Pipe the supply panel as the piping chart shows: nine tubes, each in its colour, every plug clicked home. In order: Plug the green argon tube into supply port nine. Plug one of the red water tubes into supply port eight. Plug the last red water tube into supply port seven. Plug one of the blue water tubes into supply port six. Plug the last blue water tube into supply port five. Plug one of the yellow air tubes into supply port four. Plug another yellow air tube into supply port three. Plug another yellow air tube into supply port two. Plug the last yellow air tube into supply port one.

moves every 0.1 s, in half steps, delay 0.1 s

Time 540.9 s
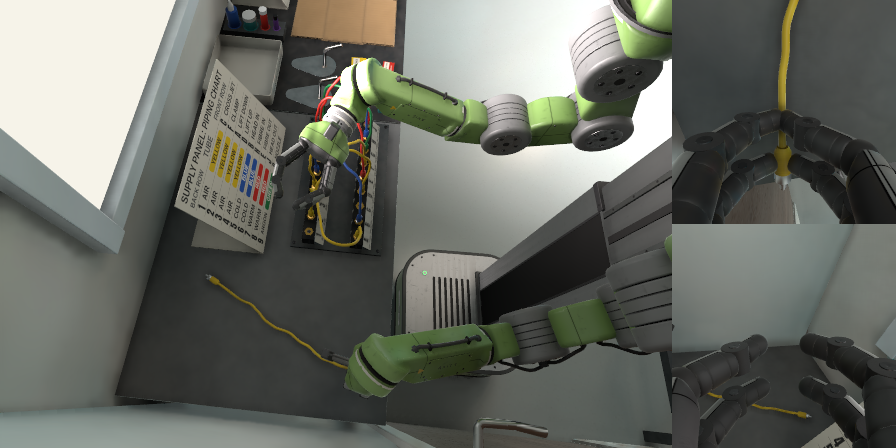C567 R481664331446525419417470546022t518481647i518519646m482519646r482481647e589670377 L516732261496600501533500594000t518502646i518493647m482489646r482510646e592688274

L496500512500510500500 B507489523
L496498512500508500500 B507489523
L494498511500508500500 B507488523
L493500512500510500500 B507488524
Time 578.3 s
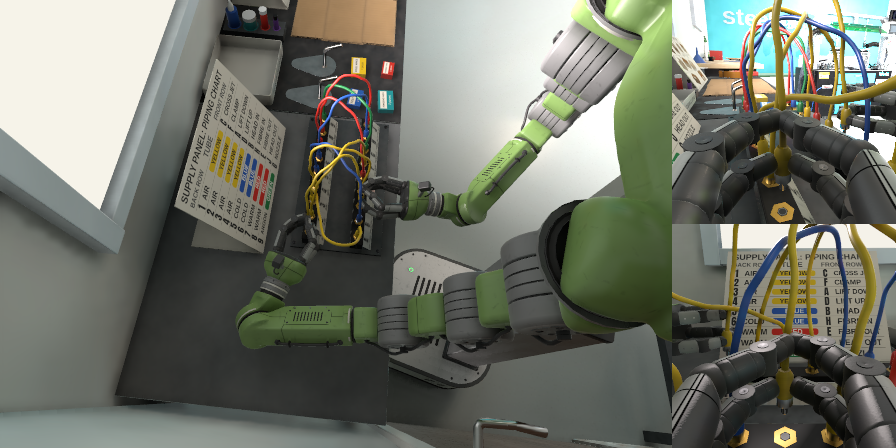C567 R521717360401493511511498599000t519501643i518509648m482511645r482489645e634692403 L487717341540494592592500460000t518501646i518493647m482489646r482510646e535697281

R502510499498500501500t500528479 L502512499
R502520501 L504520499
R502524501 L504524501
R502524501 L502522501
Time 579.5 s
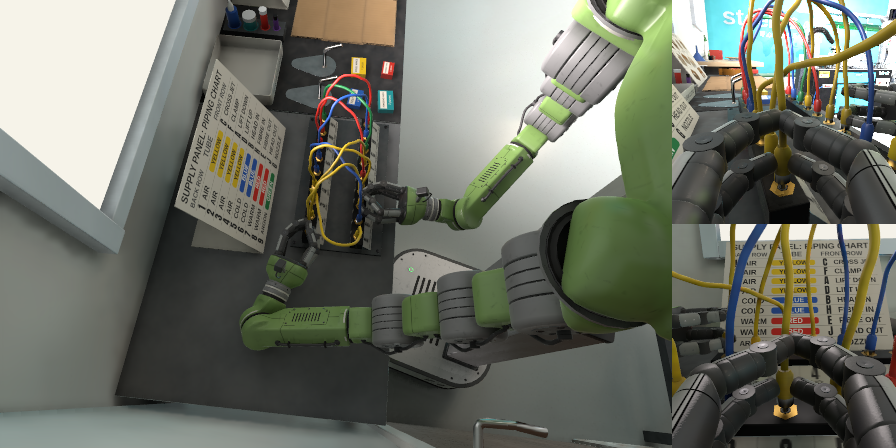C567 R522724360401492511511499599000t519502643i518509648m482511645r482489645e632694401 L487724341540494592592500460000t518501646i518493647m482489646r482510646e532696282

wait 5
L502502499
hold
hold
hold
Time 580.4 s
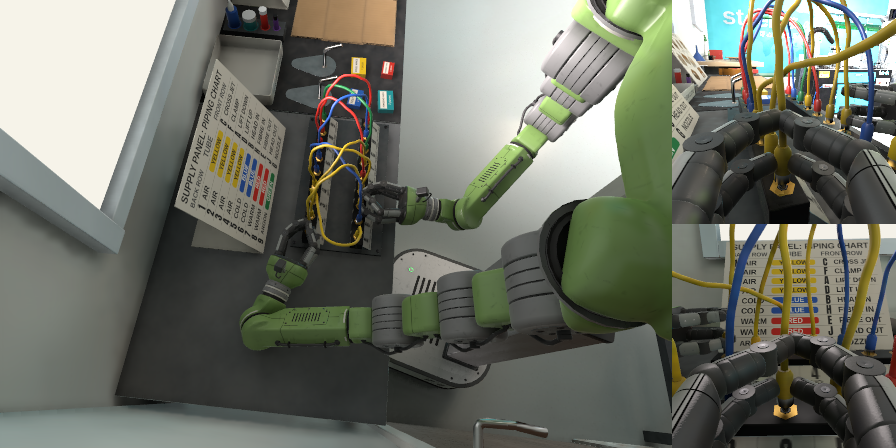C567 R522724360401492511511499599000t519502643i518509648m482511645r482489645e632694401 L487724341540494592592500460000t518501646i518493647m482489646r482510646e532696282

R500508500 L502508499
R500514500 L502514501
R500520500 L502520499
R500524500 L504524499
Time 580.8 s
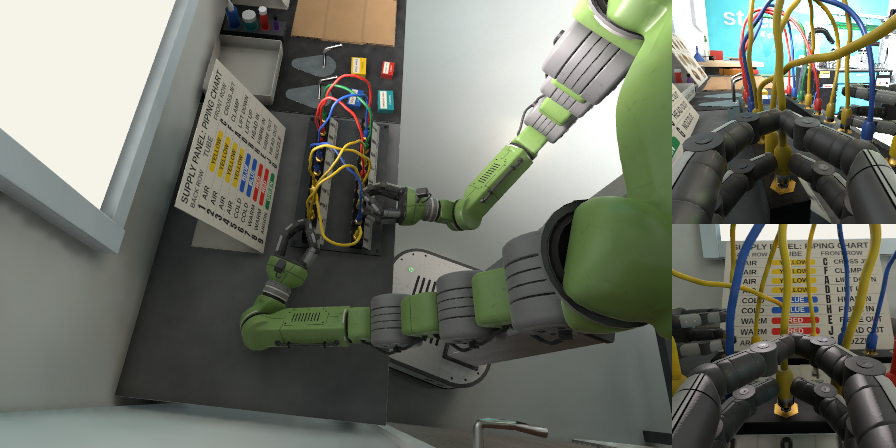C567 R522725360401491511511499599000t519502643i518509648m482511646r482490645e632694401 L487725341540493592592501460000t518501646i518493647m482489646r482510646e531696282

R499526502 L502526499
R500520500 L502520501
R499520502 L504520501
R498518501 L504518501
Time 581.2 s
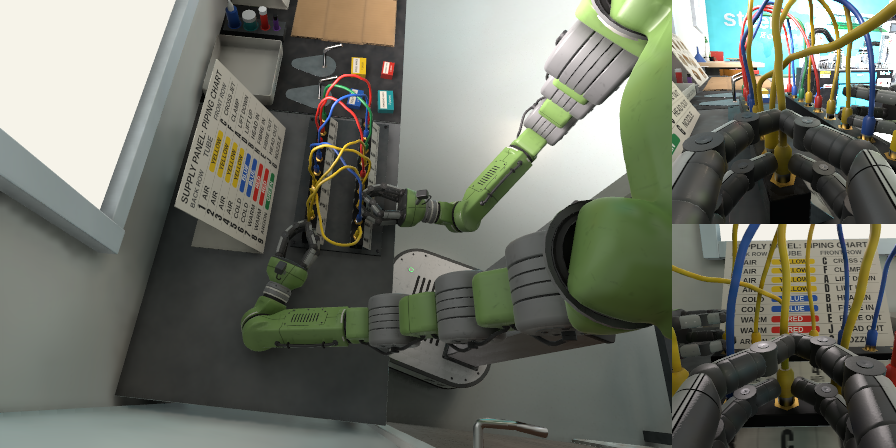C567 R522726360401490511512499599000t519502643i518509648m482512646r482490645e631695400 L487726341539493592592501461000t518501646i518493647m482489646r482511646e529695282

R498506501 L504506501
R498494501 L504494501
R498492501 L502494501
R500494500
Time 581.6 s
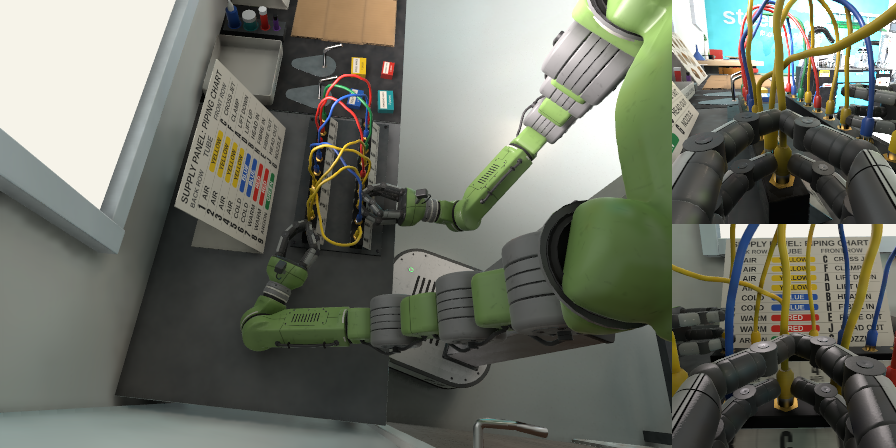C567 R521726360401492511511499599000t519502643i518509648m482511646r482490645e632694401 L487725341540494592592500460000t518501646i518493647m482489646r482510646e531696281

L504496501
hold
hold
hold
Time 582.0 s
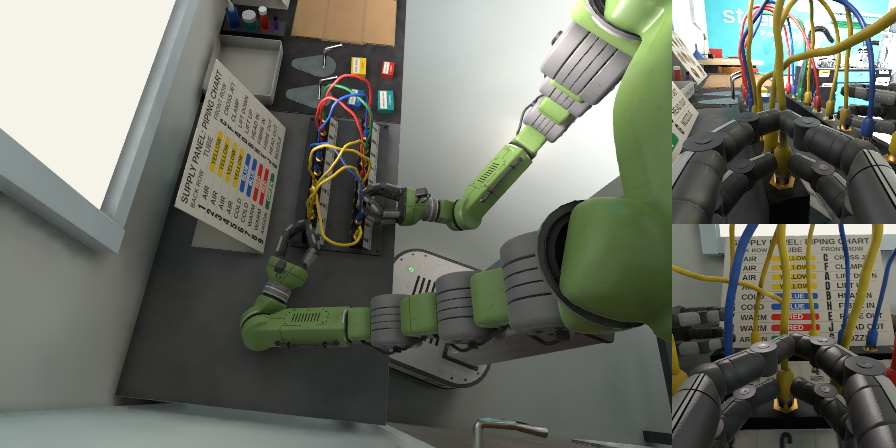C567 R521726360401493511511499599000t519502643i518509648m482511646r482490645e632694401 L487725341540494592592500460000t518501646i518493647m482489646r482510646e532696282

Rt500524483i500454463m500459470r500540471 Lt500470478i500544465m500543469r500459470
Rt500508494i500473482m500475486r500523487 Lt500487490i500525483m500526485r500476486
Rt500487502i500499496m500498499r500500499 Lt500509499i500499497m500502498r500499499
Rt500480503i500510498m500507501r500492501 Lt501517501i500488500m500493501r500508501
Rt500481503m500509501r500491501 Lt501518502m500492501r500509501
Rt500489502m500508501r500491502 Lt500510501m500492501r500509501
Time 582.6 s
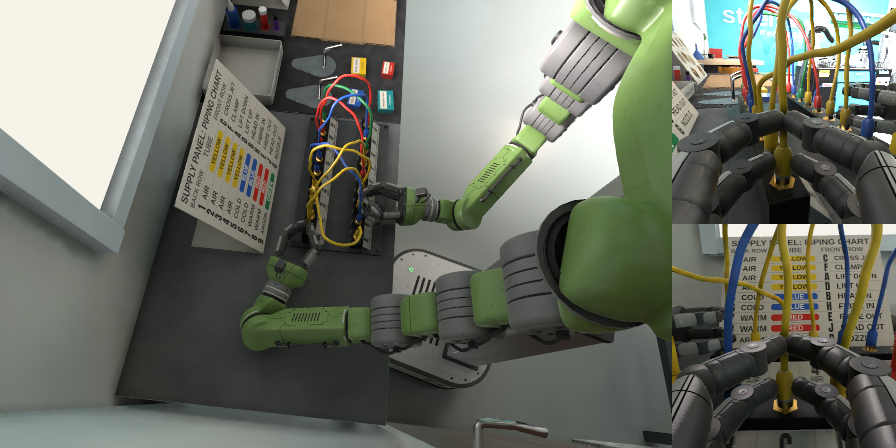C567 R521725360401492511511499599002t519491645i518509645m482513646r482487645e632694401 L487725341540494592592500460002t518509645i518492645m482487646r482513646e532696282

Rt500497501m500504500r500496501 L502500499m500496500r500504500
Rm500501500r500499500 Li500498500m500499500
R514500496m500499500r500501500 L495500488m500501500r500499500
R536500490 L488498471498500501500r500499500
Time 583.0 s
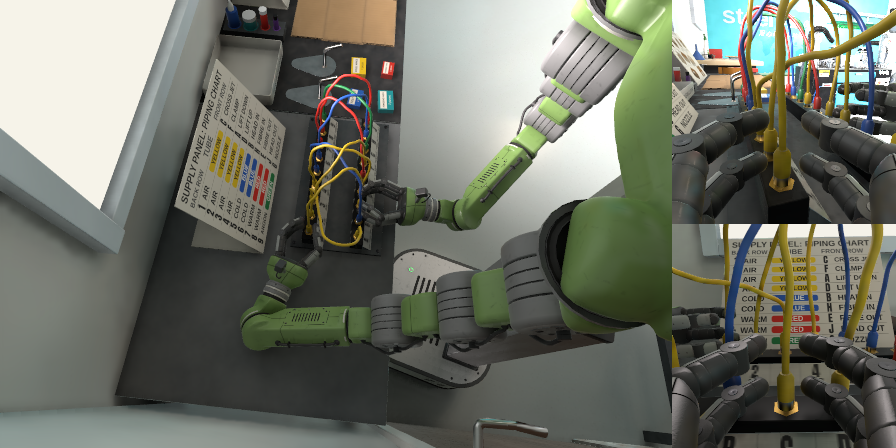C567 R521725360401492511511499599022t519481647i518519646m482520647r482480647e632694401 L487725341540494592592500460022t518519646i518481647m482480647r482520646e532696282

R559496491502496501500r500501500 L477494445498492501500
R575486496502488501500 L468490419496482499500
R565476499501486504500 L471482416497474497500
R539466497499486510500 L478468437502466494500
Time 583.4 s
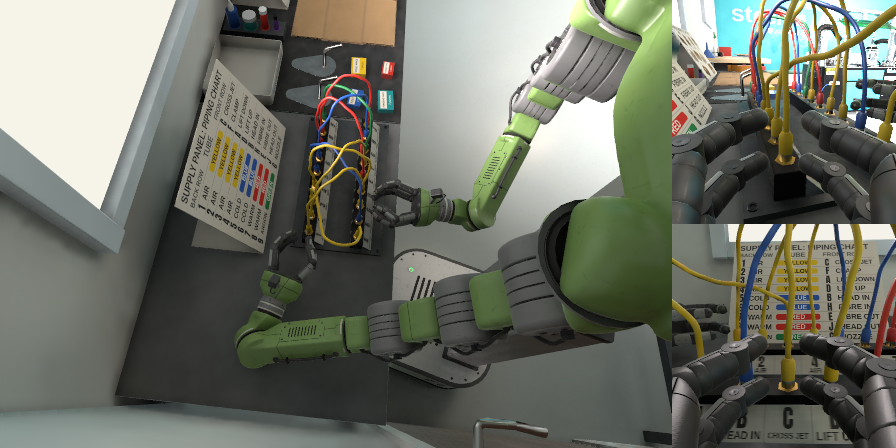C567 R532724359401492507507499600022t519481647i518519646m482520647r482481647e623690415 L482724330534496594594499466023t518519646i518481647m482481647r482519646e531696277

R512464489499492516500 L485462462506462494500
R495470484497498522500 L489458482509462492500
R488478484497504524500 L490460491511462491500
R490484491499506525500 L491468489514462490500
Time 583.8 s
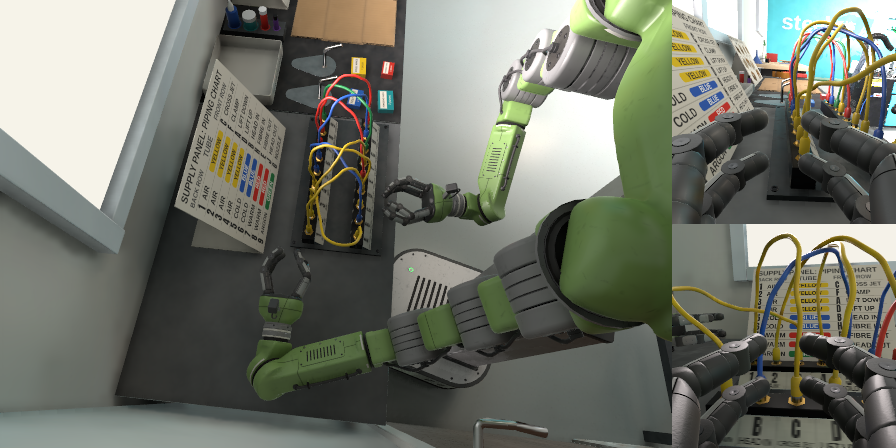C567 R536717357402482501501500600022t519481647i518519646m482519647r482481647e619689419 L477717321509493599599495491023t518519646i518481647m482481647r482519646e544700275

R499488498501506523500 L489476480514462490500
R510492503501506525500 L490482470514462490500
R521494506501504525500 L495488461514464490500
R531496509500502527500 L500494454516464488500
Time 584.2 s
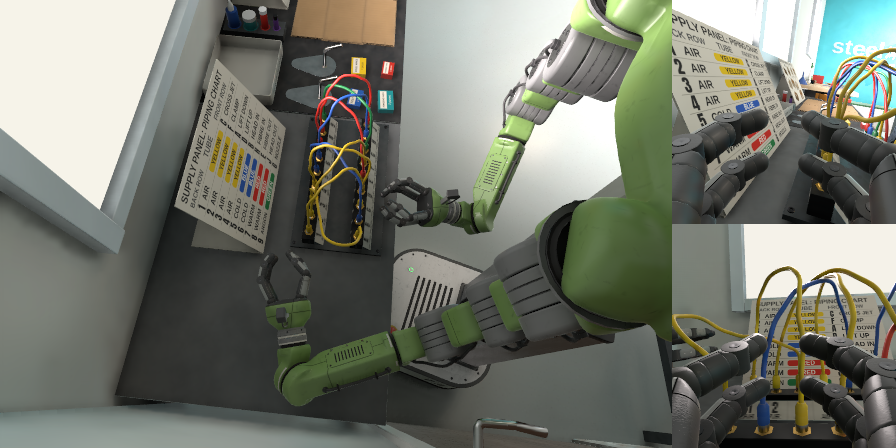C567 R535714356406465505505501600022t519481647i518519646m482519647r482481647e621693411 L474711317481485597598488517023t518519646i518481647m482481647r482519646e557702277

R535498509499500525500 L500496454516468490500
R531500507496498520500 L502498461513472491500
R521500506498498514500 L502500473508482494500
R510500503
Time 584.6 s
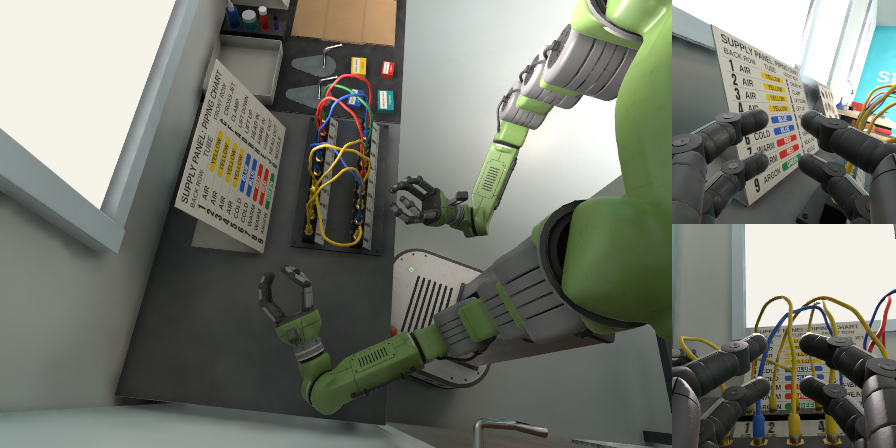C567 R542713358413450505505503600022t519481647i518519646m482519647r482481647e617695410 L473710307458478588590478537023t518519646i518481647m482481647r482519646e568703280

hold
L500500500500498500500
hold
hold
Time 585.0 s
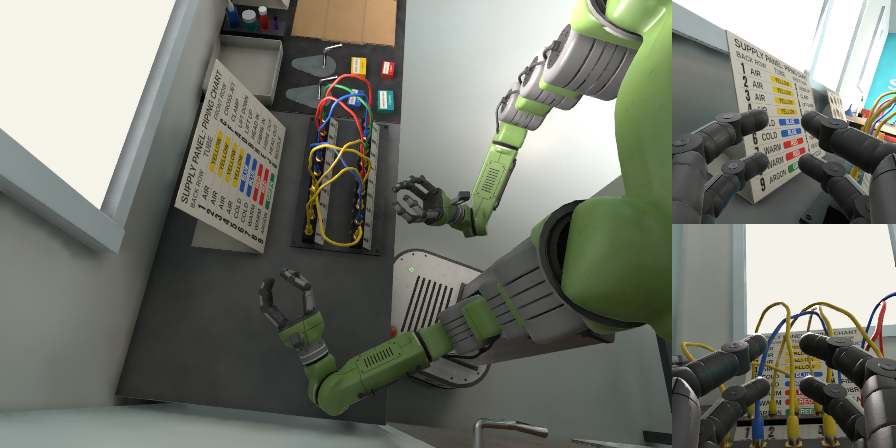C567 R543713358415448505504503600022t519481647i518519646m482519647r482481647e617695409 L473710306454477586588476540023t518519646i518481647m482481647r482519646e569703281

hold
hold
hold
hold
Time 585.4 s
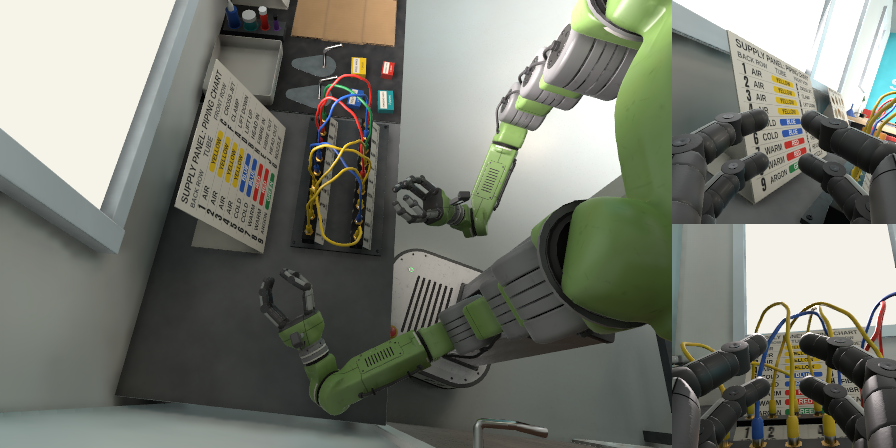C567 R543713358415448505504503600022t519481647i518519646m482519647r482481647e617695409 L473710306454477586588476541023t518519646i518481647m482481647r482519646e569703281

hold
hold
hold
hold
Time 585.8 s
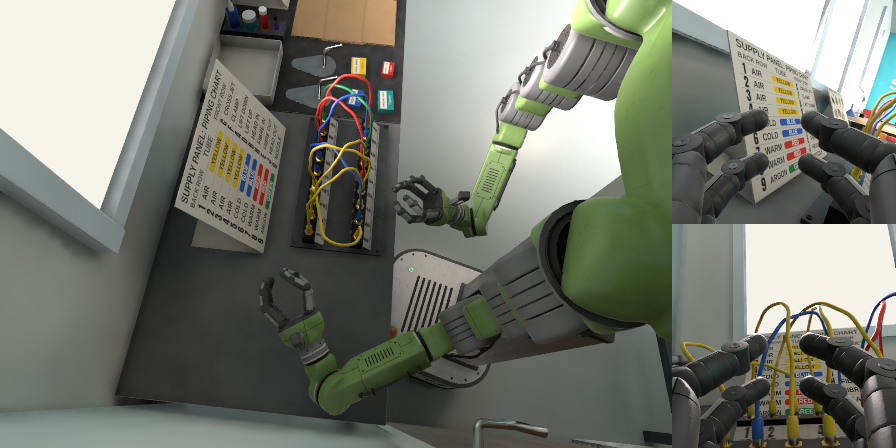C567 R543713358415448505504503600022t519481647i518519646m482519647r482481647e617695409 L473710306454477586588476541023t518519646i518481647m482481647r482519646e569703281

done
